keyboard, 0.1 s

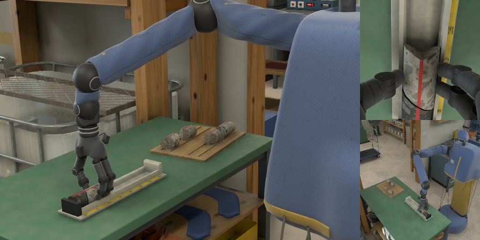R -287 742 1710, 1 100 -1, 80 -1 -59, 42, tips 0 -32 176, 15 32 178, -15 32 178. Base. Camera 1644, -1 29 96, 100 3 0

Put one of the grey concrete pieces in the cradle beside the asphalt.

> r1 x13 thumb 0 -10 3 index 0 8 2 middle 0 9 2
